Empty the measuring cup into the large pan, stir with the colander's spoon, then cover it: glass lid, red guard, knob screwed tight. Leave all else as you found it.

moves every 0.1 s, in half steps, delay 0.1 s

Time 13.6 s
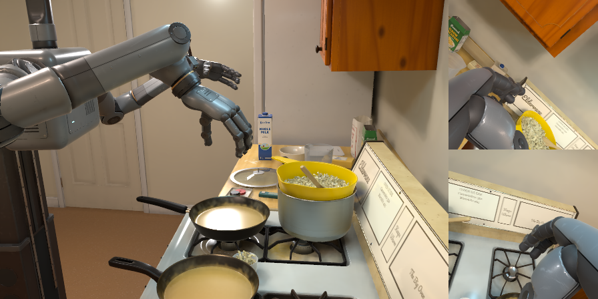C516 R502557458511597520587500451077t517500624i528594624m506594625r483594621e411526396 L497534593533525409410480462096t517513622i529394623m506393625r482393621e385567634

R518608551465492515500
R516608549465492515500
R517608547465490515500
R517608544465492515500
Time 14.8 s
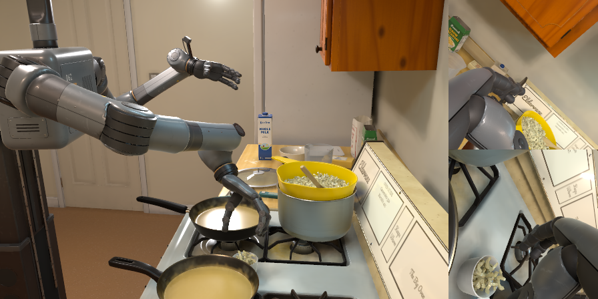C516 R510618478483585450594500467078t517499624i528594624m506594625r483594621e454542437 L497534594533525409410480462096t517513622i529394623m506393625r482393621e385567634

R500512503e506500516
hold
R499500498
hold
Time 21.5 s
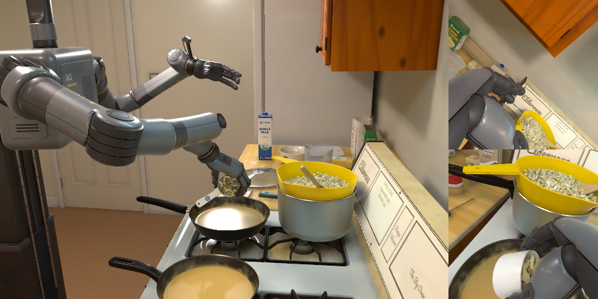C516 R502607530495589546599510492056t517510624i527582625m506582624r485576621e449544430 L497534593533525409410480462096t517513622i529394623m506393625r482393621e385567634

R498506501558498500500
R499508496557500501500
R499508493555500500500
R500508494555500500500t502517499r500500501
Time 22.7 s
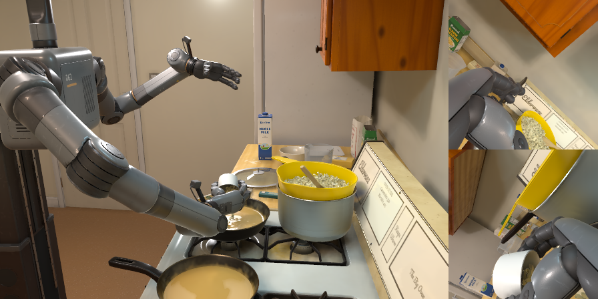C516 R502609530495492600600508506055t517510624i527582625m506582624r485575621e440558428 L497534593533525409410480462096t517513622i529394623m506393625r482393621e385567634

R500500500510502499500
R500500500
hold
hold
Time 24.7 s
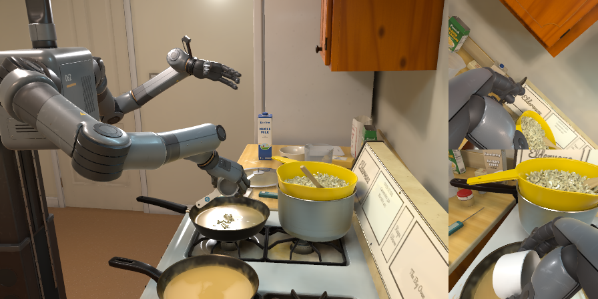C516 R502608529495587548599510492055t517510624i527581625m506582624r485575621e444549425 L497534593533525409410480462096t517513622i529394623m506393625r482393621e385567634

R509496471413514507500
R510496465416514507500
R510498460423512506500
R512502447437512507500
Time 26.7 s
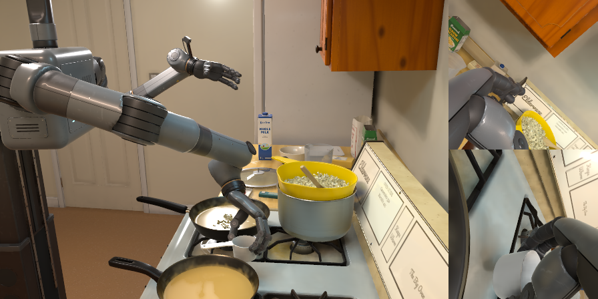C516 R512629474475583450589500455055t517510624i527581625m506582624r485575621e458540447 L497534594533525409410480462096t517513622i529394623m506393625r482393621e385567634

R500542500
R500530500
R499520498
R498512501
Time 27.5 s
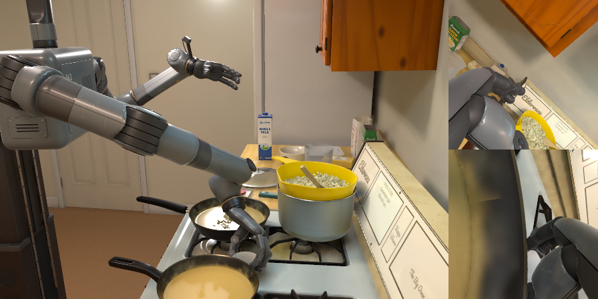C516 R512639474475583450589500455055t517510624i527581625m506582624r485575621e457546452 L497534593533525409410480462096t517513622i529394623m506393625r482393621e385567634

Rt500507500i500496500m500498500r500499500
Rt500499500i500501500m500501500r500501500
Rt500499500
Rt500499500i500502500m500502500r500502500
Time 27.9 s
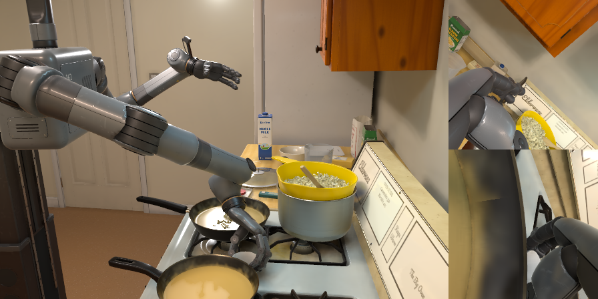C516 R512639474475583450589500455058t517508624i527582625m506583624r485576621e457546452 L497534593533525409410480462096t517513622i529394623m506393625r482393621e385567634

Rt500498500i500502500m500502500r500503500
Rt500497500i500504500m500504500r500504500
Rt500492500i501509500m500509500r499515500
Ri501509500m500509500r499516500
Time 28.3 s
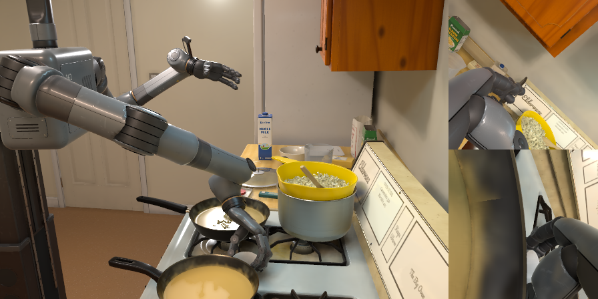C516 R512639474475583450589500455064t516506624i527586625m506586624r484580621e457546452 L497534593533525409410480462096t517513622i529394623m506393625r482393621e385567634

Rr499512500
hold
hold
hold
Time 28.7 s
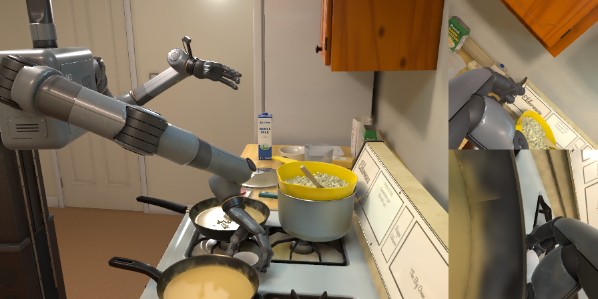C516 R512639474475583450589500455078t516499624i528593625m506594624r483594621e457546452 L497534593533525409410480462096t517513622i529394623m506393625r482393621e385567634

hold
R500498500
R500494500
R501486502
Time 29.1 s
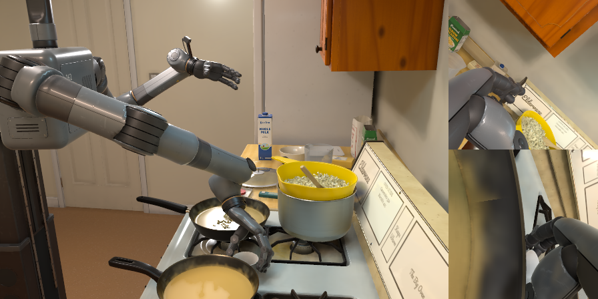C516 R512639474475583450589500455078t516499624i528593625m506594624r483594621e457546452 L497534593533525409410480462096t517513622i529394623m506393625r482393621e385567634

R503474503
R502464506e504486489
R504454510e504482489
R505444512
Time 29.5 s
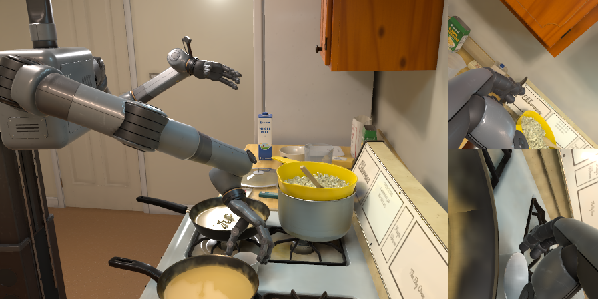C516 R512633475475583450589500455078t516499624i528593625m506594624r483594621e457544450 L497534593533525409410480462096t517513622i529394623m506393625r482393621e385567634

R508434509
R509428508
R515416505
R518404506502502499500
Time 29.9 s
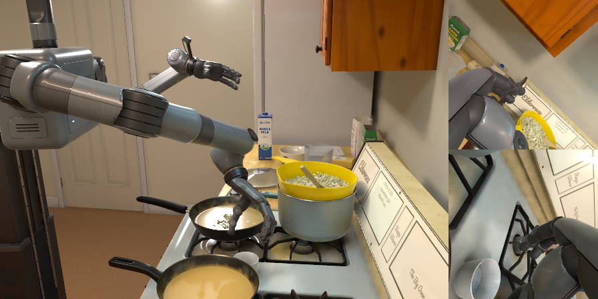C516 R514617477475583450590500455078t516499624i528593625m506594624r483594621e459536448 L497534593533525409410480462096t517513622i529394623m506393625r482393621e385567634

R524392503502500496500
R527384501500500494500e500448482
R526382499e500448484
R528380499502502496500
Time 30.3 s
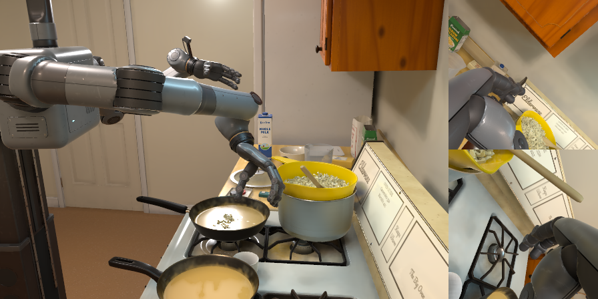C516 R519593478478584451589497455078t516499624i528593625m506594624r483594621e459524444 L497534593533524409410480462096t517513622i529394623m506393625r482393621e384567634

R530380501500500494500
R528380502500500494500
R530384501502500496500
R533388501502500496500
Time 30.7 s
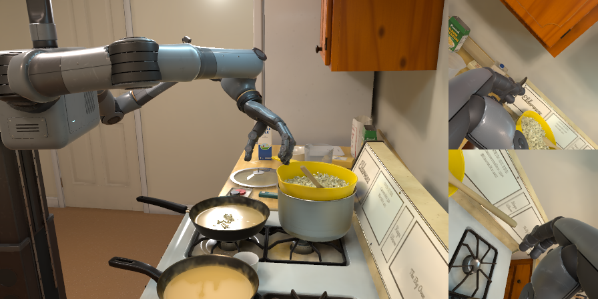C516 R526566478481586452589494455078t516499624i528593625m506594624r483594621e459511443 L497534593533525409410480462096t517513622i529394623m506393625r482393621e385567634

R544414502502500493500
R558446503502500490500
R574484502504500486500
R584520502505500485500
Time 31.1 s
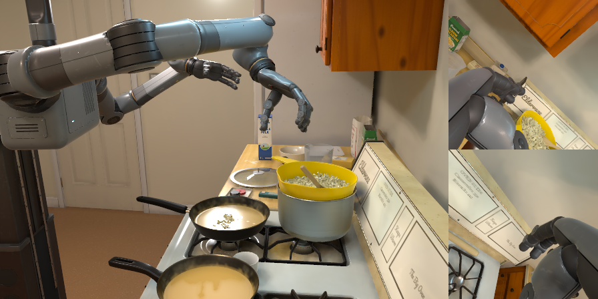C516 R537550479486588454589490455078t516499624i528594625m506594624r483594621e459504447 L496534593533525409410481462096t517513622i529394623m506393625r482393621e385567634

R581546502504500486500
R568562502504500486500
R545566500502500487500
R526560499502498490500
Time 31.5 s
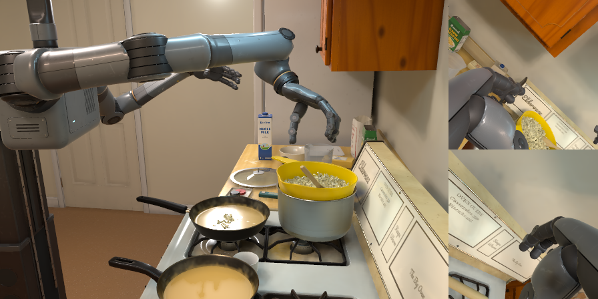C516 R553560479494590457587483454078t516499624i528594625m506594624r483594621e462509457 L497534594533525409410480462096t517513622i529394623m506393625r482393621e385567634

R513548499
R507532499502500496500
R501518502
R500506500
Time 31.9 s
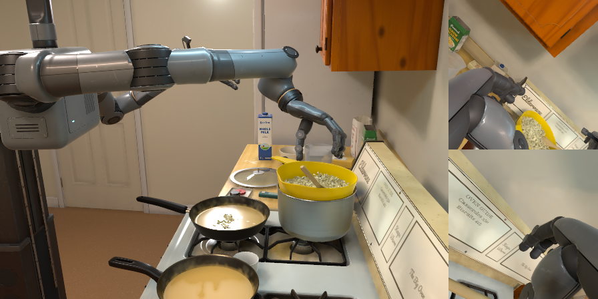C516 R556569479498591458586481454078t516499624i528594625m506594624r483594621e463515460 L497534593533525409410480462096t517513622i529394623m506393625r482393621e385567634

hold
hold
hold
Rt509505501i501505499m500501500
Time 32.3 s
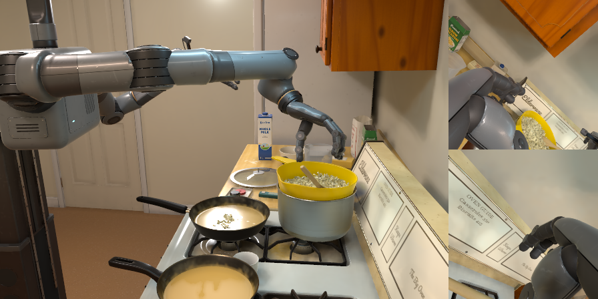C516 R556569479498591458586480454078t516499624i528594625m506594624r483594621e463515460 L497534594533525409410480462096t517513622i529394623m506393625r482393621e385567634

Rt537525499i502515496m500513500r499506499
Rt555551485i504535484m500532496r498521496
Rt548573466i505542475m500549483r497532490
Rt511579454i503529481m500543478r496535484
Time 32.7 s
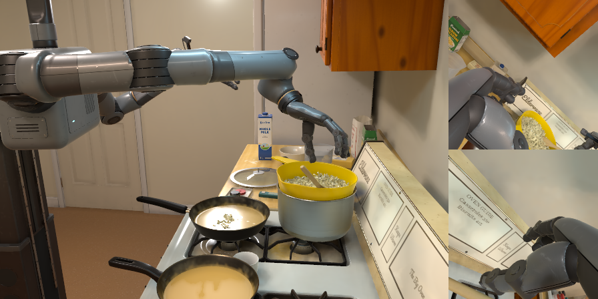C516 R556570479498591458586480454069t564532618i530619616m506617623r482608619e463515460 L497534593533525409410480462096t517513622i529394623m506393625r482393621e385567634

Rt486558463i502513489r497525485
Rt484528481i500504496m500510491
Rt489509496i500497501m500501499
Rt497501500i498479511m500487510r500496503
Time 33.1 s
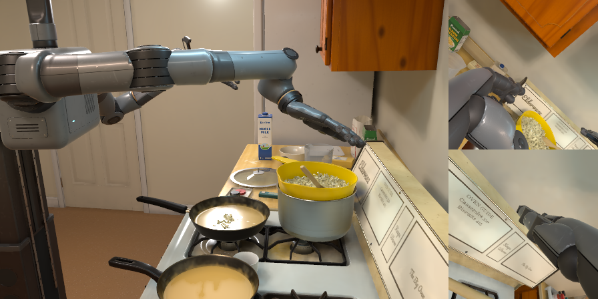C516 R556569479498591458586480454030t564600575i533640600m506652603r479638603e463515460 L497534593533525409410480462096t517513622i529394623m506393625r482393621e385567634

Rt501498502i496456511m500461517r502476511
Rt501497502i496454503m500446509r504454509
Rt504497502i497465495m500453499r504451499
Rt503497502m500473494r503465492
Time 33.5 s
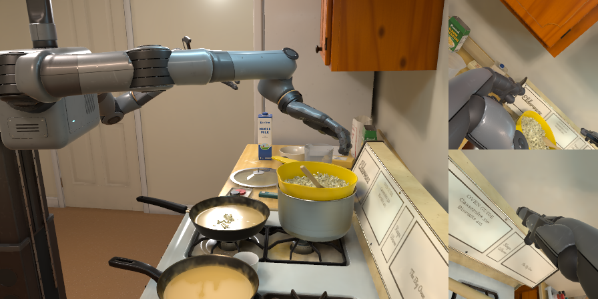C516 R556570479498591458586480454000t563599578i528593610m506604618r482603614e463515460 L497534593533525409410480462096t517513622i529394623m506393625r482393621e385567634

Rt503497502i499493496m500490497
Rt501498501i500497498m500494497
Rr500499499
R500504500m500498498
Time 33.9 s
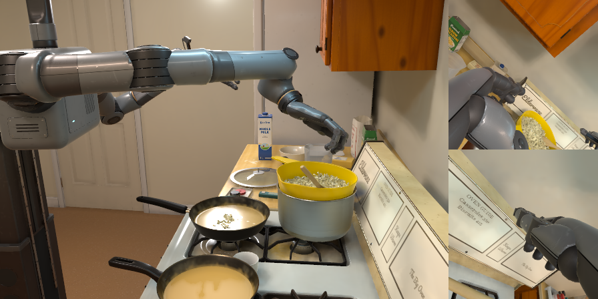C516 R556569479498591458586480454000t566596579i527581605m506586612r484579606e463515460 L497534593533525409410480462096t517513622i529394623m506393625r482393621e385567634

R500512500
R500524500
R498534501
R500546503
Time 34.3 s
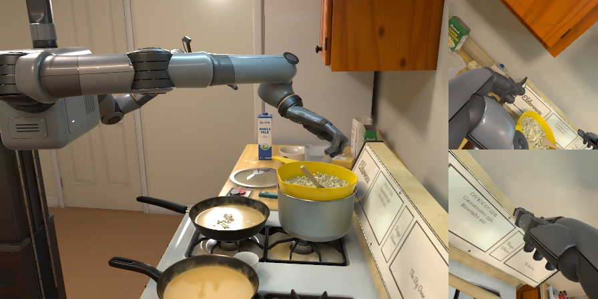C516 R556573479498591458586480454000t567595579i527581605m506585611r484579606e463517461 L497534593533525409410480462096t517513622i529394623m506393625r482393621e385567634

R500552503500498500500
R497552503
R494548502e497526500
R487540506500500497500e499524496
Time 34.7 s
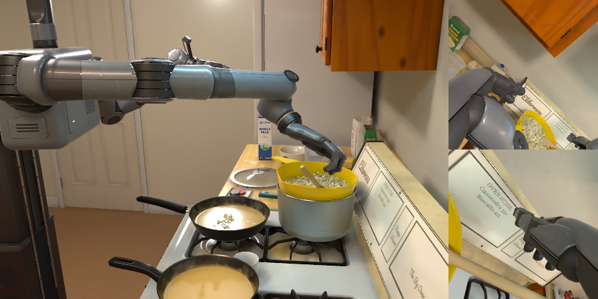C516 R556584480498591458587480454000t567595579i527581605m506585611r484579606e463522462 L497534594533525409410480462096t517513622i529394623m506393625r482393621e385567634

R481530509e497514487
R477522507
R472518508
R474514509
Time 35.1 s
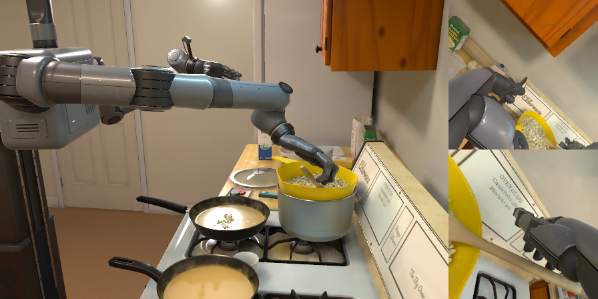C516 R552591481499590457587479454000t567595579i527581605m506585611r484579606e463526461 L497534593533525409410480462096t517513622i529394623m506393625r482393621e385567634

R478510508501500502500
R483508504
R489506502
R494504502
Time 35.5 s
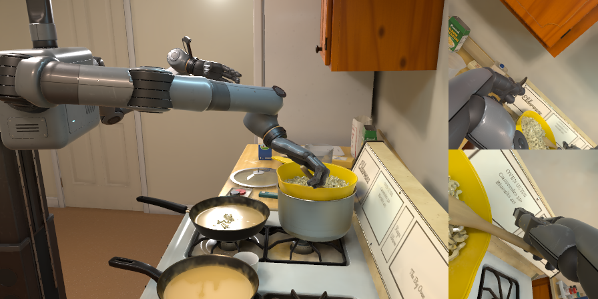C516 R547593483499591458587480454000t567595579i527581605m506585611r484579606e462526458 L497534594533525409410480462096t517513622i529394623m506393625r482393621e385567634

hold
hold
Ri500497499m500496499r500497499
Ri499487493m500486493r501487493
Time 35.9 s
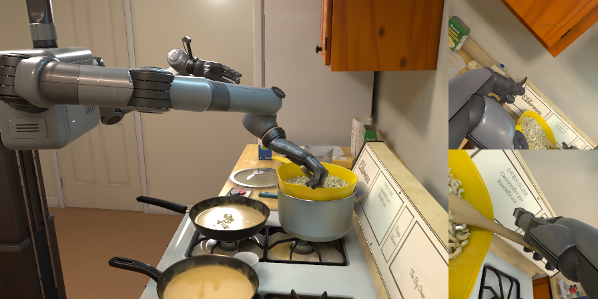C516 R547593483499591458587480454000t567595579i527581605m506585611r484579606e462526458 L497534594533525409410480462096t517513622i529394623m506393625r482393621e385567634

Rm500486492r501487492
Ri499488492m500487491r501488492
Ri500500501m500489490r501489491
Ri500503502m500490490r501490490
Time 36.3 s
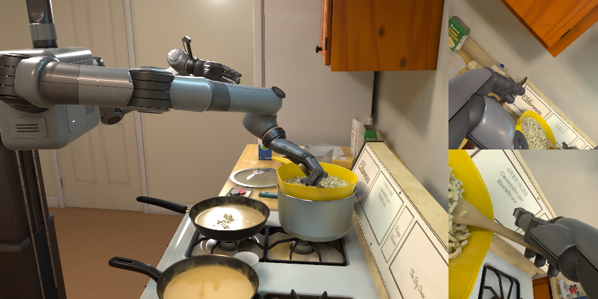C516 R547593483499591458587480454000t567595579i526567597m506568601r485564597e462526458 L497534593533525409410480462096t517513622i529394623m506393625r482393621e385567634

Rm500491489r501492490
Rm500493489r500494489
Rm500493489r500494489
Rm500493488r500494489
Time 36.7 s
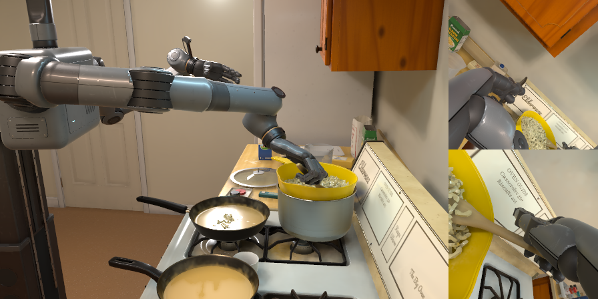C516 R547593483499591458587480454000t567595579i526571600m506557587r486553583e462526458 L497534593533525409410480462096t517513622i529394623m506393625r482393621e385567634

Rm500493488r500494488
Ri500498498m500495490r500496490
Ri500497498m500501500r500501500
Rt498501500i500496497m500500499r500501500
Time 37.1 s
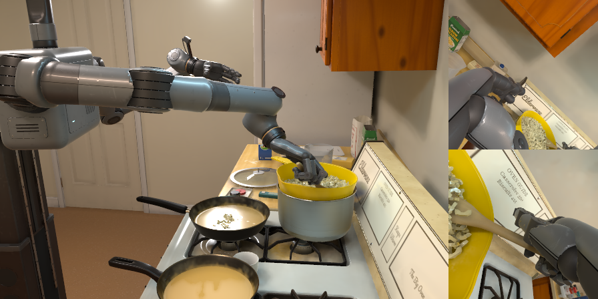C516 R547593483499591458587480454000t567595579i526570599m506549573r486547569e462526458 L497534593533525409410480462096t517513622i529394623m506393625r482393621e385567634

Rt496502500i500496497m500500499r500500499
Rt495502499i500495496m500500498r500500498
Rt496502499i500495496m500500498r500500498
Rt496502499i500495496m500500498r500500498
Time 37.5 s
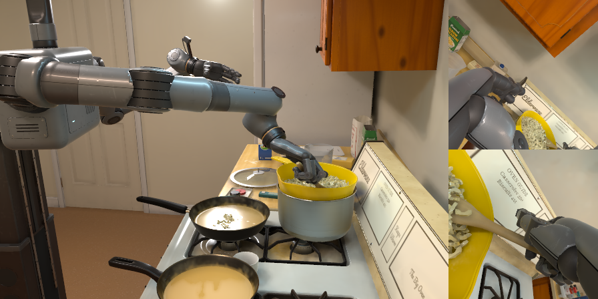C516 R547593483499591458587480454000t563597579i526564594m506550573r486548569e462526458 L497534593533525409410480462096t517513622i529394623m506393625r482393621e385567634

Rt496502499i500497497m500500497r500500497
Ri500497497m500500497
Ri500497497m500500497r500500498
Rt498500500m500500497r500500498
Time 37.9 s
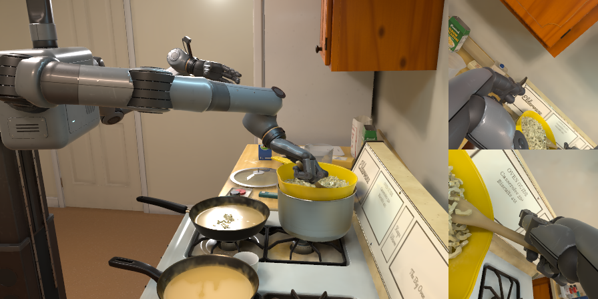C516 R547593483499591458587480454000t559599578i526560591m506550570r486548566e462526458 L497534593533525409410480462096t517513622i529394623m506393625r482393621e385567634

Ri500497497m500500497r500500498
Rt499500500i500498497m500500497r500500498
Ri500498497m500500497r500500498
Ri500498497m500500497r500500498
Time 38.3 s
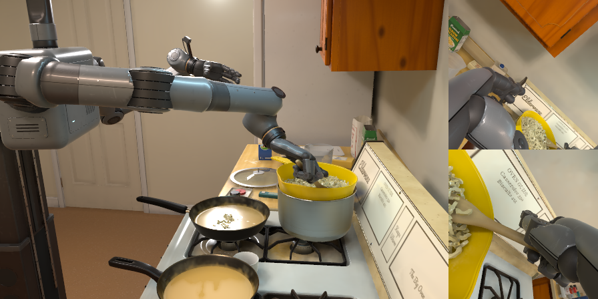C516 R547593483499591458587480454000t557599578i525557587m506549566r486548564e462526458 L497534593533525409410480462096t517513622i529394623m506393625r482393621e385567634

Ri500498497m500500497r500500498
R500498500i500498497m500501497r500500498
Ri500498497m500501497r500500498
R499494498i500498497m500501497r500500498
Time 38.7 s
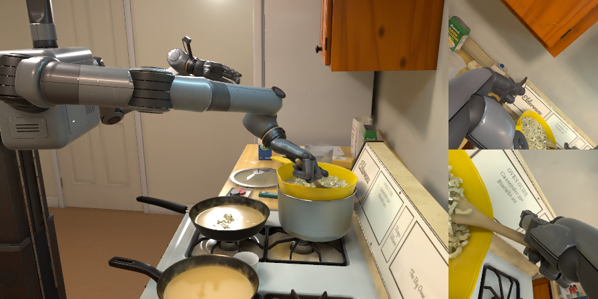C516 R547593483499591458587480454000t557599578i525555584m506549563r486548562e462526458 L497534593533525409410480462096t517513622i529394623m506393625r482393621e385567634

R497490497498500501500i500498497m500501497r500500498
R497482497497500503500i500498497m500501497r500500498
R498472494494500502500i500498497m500501497r500500498
R498464494494500502500i500498497m500501497r500500498
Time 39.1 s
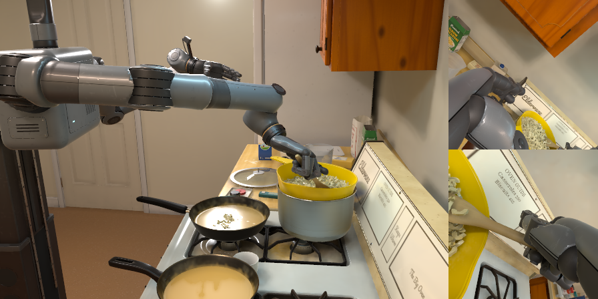C516 R547591483497590456587480455000t557599578i525552581m506548561r486547561e462525458 L497534594533525409410480462096t517513622i529394623m506393625r482393621e385567634

R496458495494500505500i500499497m500501497r500500498
R495456494492500507500i500499497m500501497r500501498
R495454494492500507500i500499497m500501497r500501498
R496454495494500505500i500499497m500501497r500501497
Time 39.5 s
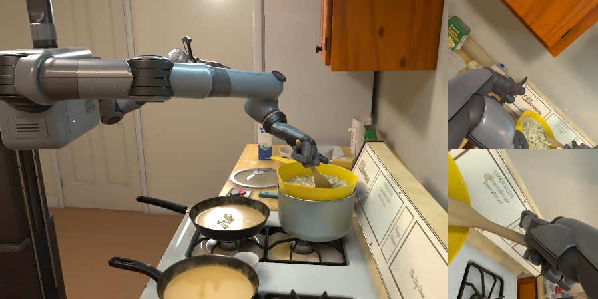C516 R546582481494587451588482456000t557599578i525550578m506547559r486546559e463520458 L497534593533525409410480462096t517513622i529394623m506393625r482393621e385567634

R496452495494500505500i500499497m500501497
R494450500492500507500i500499497m500501497
R494446505491500505500i500499497m500501497r500501497
R494442511493500504500i500499497m500501497
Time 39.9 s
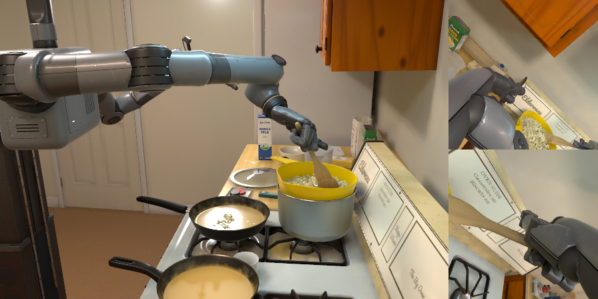C516 R545571481490584446589483457000t557599578i525548575m506546558r486545558e463515458 L497534593533525409410480462096t517513622i529394623m506393625r482393621e385567634

R495436515494500505500i500499497m500501497r500501497
R492434518492500507500i500499497m500501497
R490434519492498507500i500499497m500501497r500501497
R482442519494492505500i500500497m500501497e497474500
